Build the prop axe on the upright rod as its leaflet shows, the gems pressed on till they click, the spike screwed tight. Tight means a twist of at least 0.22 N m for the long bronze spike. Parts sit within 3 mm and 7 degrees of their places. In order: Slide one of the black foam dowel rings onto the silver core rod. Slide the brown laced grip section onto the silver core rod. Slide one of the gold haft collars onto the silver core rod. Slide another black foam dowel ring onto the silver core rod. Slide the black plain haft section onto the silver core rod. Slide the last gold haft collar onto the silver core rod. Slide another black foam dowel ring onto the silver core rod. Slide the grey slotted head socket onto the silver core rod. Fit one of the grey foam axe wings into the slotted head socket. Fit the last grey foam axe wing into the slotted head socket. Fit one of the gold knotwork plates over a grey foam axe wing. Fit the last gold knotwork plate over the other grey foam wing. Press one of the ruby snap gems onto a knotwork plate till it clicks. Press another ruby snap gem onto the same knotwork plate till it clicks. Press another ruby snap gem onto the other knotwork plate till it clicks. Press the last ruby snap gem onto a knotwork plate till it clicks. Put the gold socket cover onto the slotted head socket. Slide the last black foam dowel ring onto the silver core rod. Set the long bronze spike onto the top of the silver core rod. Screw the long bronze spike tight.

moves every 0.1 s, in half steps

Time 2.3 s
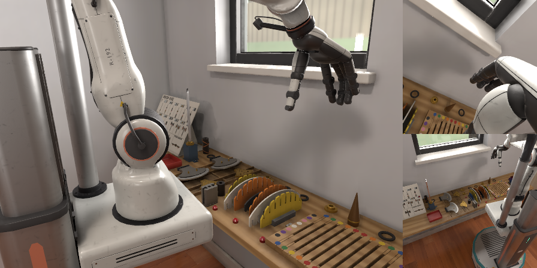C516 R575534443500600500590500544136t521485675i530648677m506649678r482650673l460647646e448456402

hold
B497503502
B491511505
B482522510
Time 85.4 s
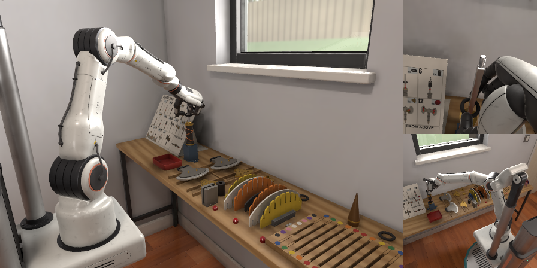C516 R480579596486589543594499533019t525539655i524594657m509564591r485560581l469559574e428493459

R500540497m500500498r500501498
R498524496
Rt500505498i500495498r500501499
R500500497t500503499i500497499m500500501
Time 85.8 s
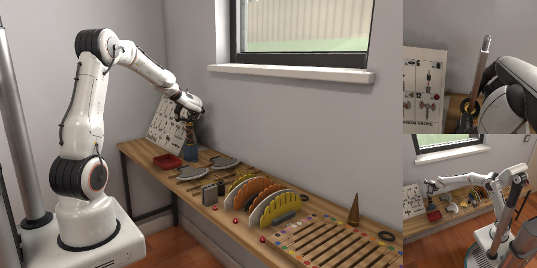C516 R480584596486589543594499533019t525539655i524594657m509564589r486561580l469559573e428494460

Rm500499503r500499502l501499502
Rm500499504r500499503
R500498497r500499503l501499503
R501504496
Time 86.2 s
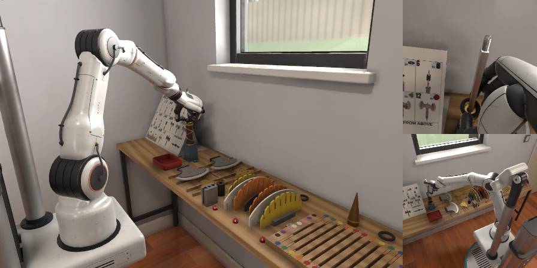C516 R480584596486589543594499533019t525539655i524594657m509563593r486560583l469558576e428494461

R500512494
R500516494
R500514497m500500501r500500501
hold
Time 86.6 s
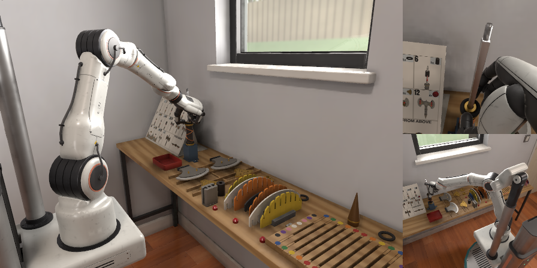C516 R480587596486589543594499533019t525538655i524594656m509563594r486560584l469558576e428494461

R500502497
hold
Rt500504499i501496499m500500499r500500499l501500499
Rt500503499i501497499l500500499
Rt500501500i500499500
Rt500499500i500501500m500500501r500500501l500500501
Rt500498500
Rt499497500i499503500
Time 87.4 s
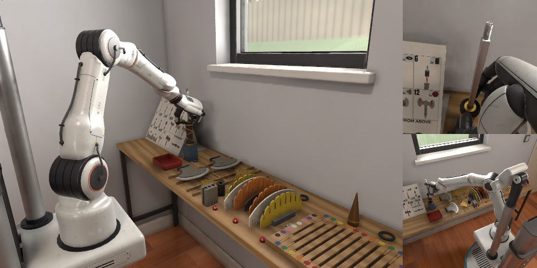C516 R480587596486589543594499533020t525537654i524595656m509563594r486559584l469558576e429494461

Rt499497500i499503500
Rt499495500i499506500m500500502r500500501l500500501
Rt499497500m500499506r500498504l500500502
Ri500502500m500499508r500498506l500500504
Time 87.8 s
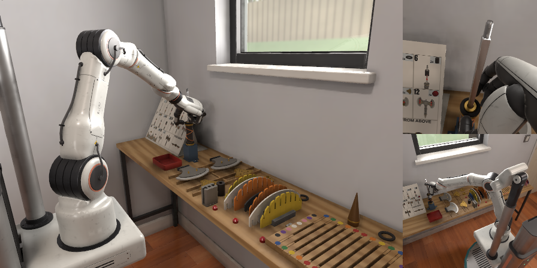C516 R480588596486589543594499533028t524533655i523601656m509562599r486558587l469558578e429494461

Rm500500507r500499506l500500502
R500494497r500500503l500500502
R500486497m500500502r500500503l500500502
R500478494
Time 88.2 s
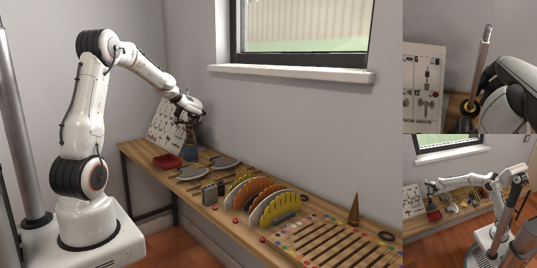C516 R480586596486589543594499533028t523532655i523601656m509562605r486557593l469558581e428494461

R508474475l501499502
R516474453m500500501
R521482439l501499501
R521492439l501499501
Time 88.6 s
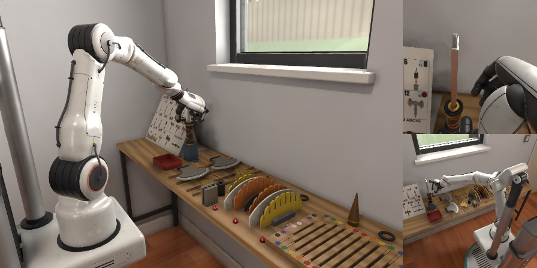C516 R484582585486589543594498533028t523532655i523601656m509562605r486557594l470556583e427491453

R515496455
R509496471l500499501
R505498485
hold
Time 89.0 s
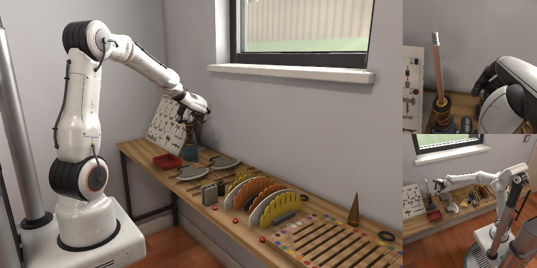C516 R486582580486589543594499533028t523532655i523601656m509562605r486557594l470555584e426489449

hold
hold
R504500493499504502500
R508502488499508504500
R514504478498514506500
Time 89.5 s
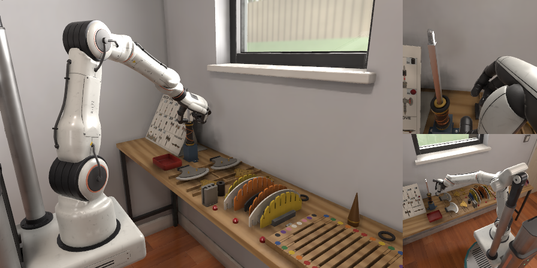C516 R486582579486589543595500530028t523532655i523601656m509562605r486557594l469555584e426490449

R519508469496520507500
R526512461494526510500
R531516458494532513500
R532516454494534513500
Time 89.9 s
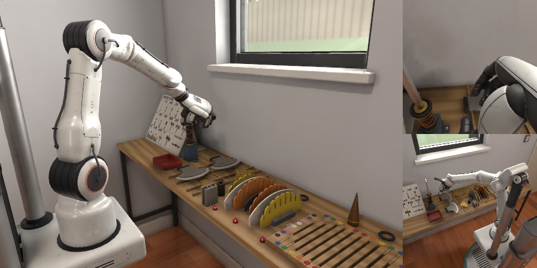C516 R492585572487589543599509511028t523532655i524601656m509562605r486557594l469555584e427489448

R532516451492534512500
R531516452494536510500
R528516455494536510500
R526516454492536509500
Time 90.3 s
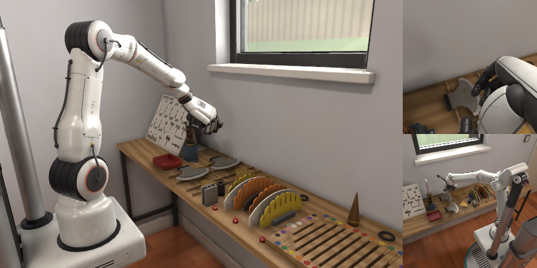C516 R499589562491590542597518483028t523532655i524601656m509562605r486557594l469555584e428490449

R525516456493536508500
R524516457493536508500
R523516459493538508500
R520516459493538508500
